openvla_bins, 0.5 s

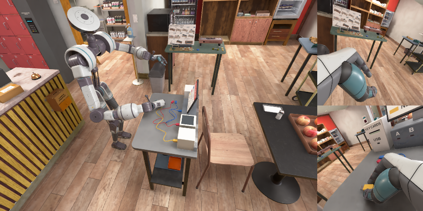R 13 -39 1597, 1 -11 99, 100 -7 -2, 7, tips 24 38 154, 24 76 155, 9 54 93. L 76 -493 1845, 75 62 24, -31 63 -71, 17, tips 21 -32 153, 23 -84 155, 9 -54 92. Base. Camera 1023, -6 -76 -65

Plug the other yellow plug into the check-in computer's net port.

129 115 107 130 145 143 0 129 132 127 129 124 126 128 128 123 128 128 128 128 128 128 35 128 128 128 128 128 128 128 128 128 128 128 128
